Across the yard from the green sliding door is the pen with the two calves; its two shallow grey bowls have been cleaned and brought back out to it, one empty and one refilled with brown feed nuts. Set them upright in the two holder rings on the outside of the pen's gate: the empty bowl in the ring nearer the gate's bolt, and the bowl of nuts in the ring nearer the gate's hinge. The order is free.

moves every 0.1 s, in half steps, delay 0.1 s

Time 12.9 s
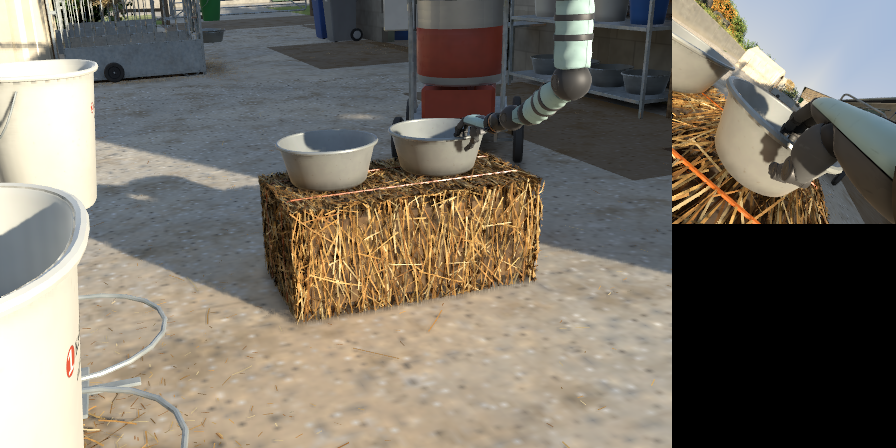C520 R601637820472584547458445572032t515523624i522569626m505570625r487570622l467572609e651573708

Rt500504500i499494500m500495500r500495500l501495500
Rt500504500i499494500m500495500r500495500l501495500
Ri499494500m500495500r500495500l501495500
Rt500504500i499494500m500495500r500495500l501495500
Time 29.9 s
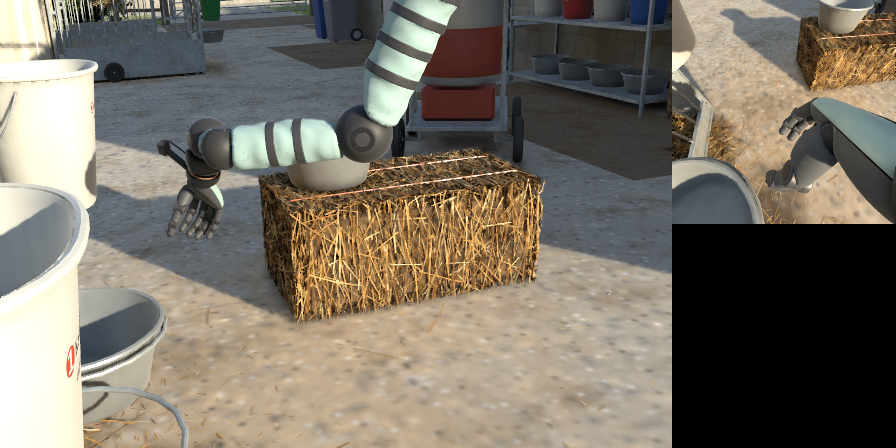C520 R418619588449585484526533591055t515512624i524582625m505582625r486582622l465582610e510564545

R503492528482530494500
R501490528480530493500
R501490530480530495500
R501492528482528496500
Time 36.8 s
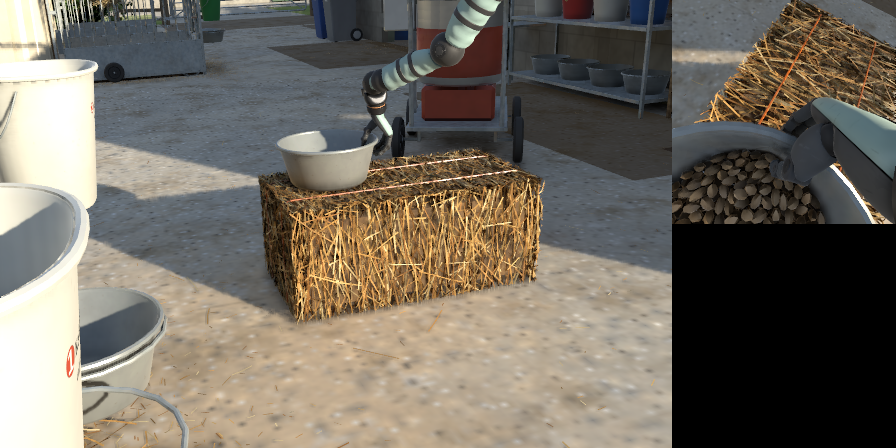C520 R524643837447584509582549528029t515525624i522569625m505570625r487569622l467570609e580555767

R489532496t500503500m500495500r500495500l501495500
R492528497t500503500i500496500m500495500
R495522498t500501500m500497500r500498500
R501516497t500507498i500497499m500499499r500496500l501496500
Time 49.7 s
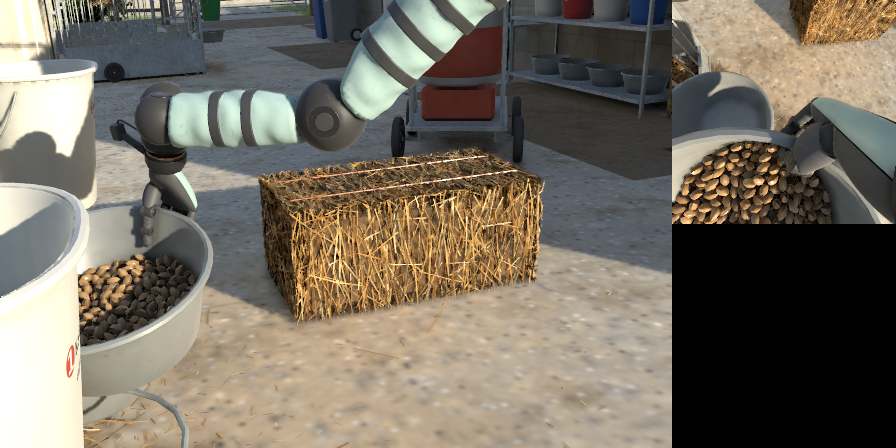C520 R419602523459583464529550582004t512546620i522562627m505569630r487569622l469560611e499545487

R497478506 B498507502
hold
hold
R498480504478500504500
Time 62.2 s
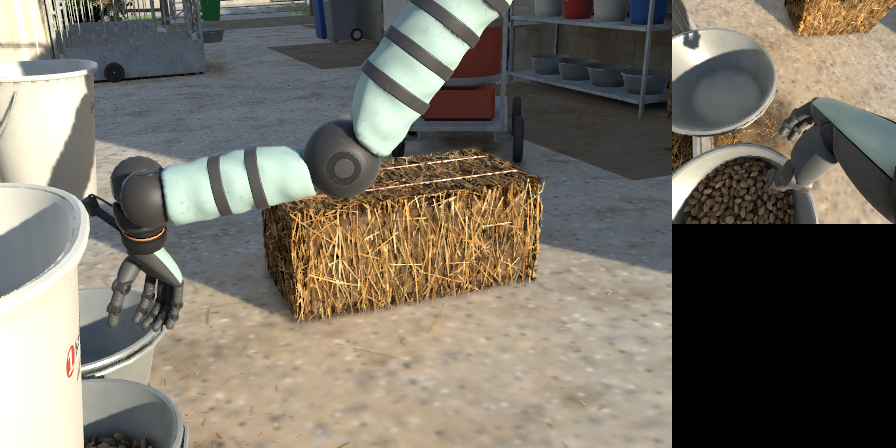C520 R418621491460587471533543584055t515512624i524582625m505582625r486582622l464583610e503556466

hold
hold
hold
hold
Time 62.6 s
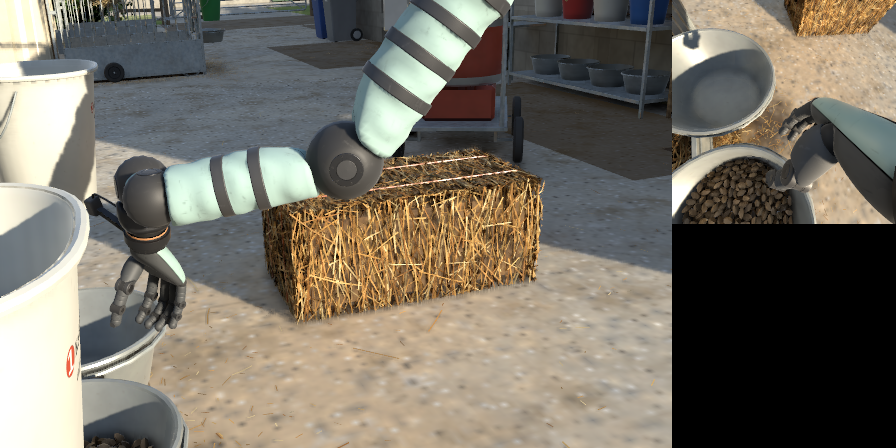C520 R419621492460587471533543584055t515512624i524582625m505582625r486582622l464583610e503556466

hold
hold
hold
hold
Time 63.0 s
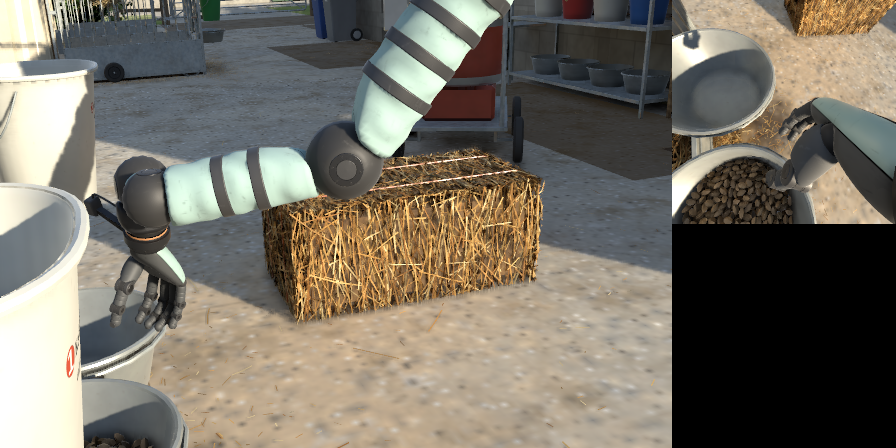C520 R419621492460587471533543584055t515512624i524582625m505582625r486582622l464583610e503556466

hold
hold
hold
hold
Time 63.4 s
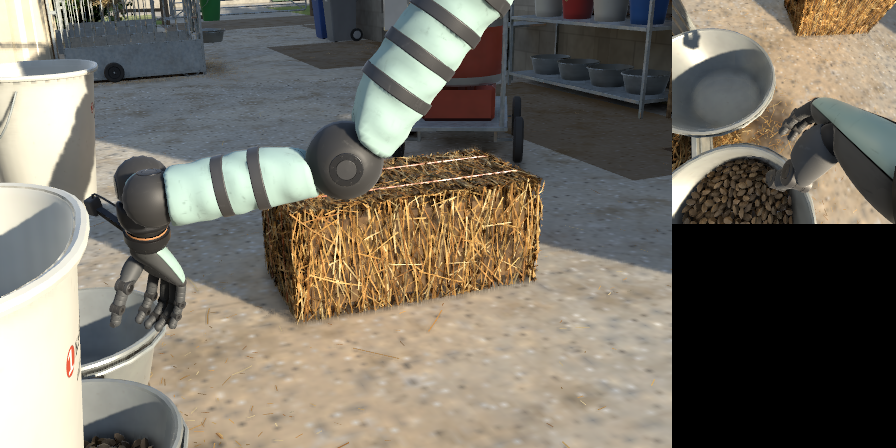C520 R419621492460587471533543584055t515512624i524582625m505582625r486582622l464583610e503556466

done
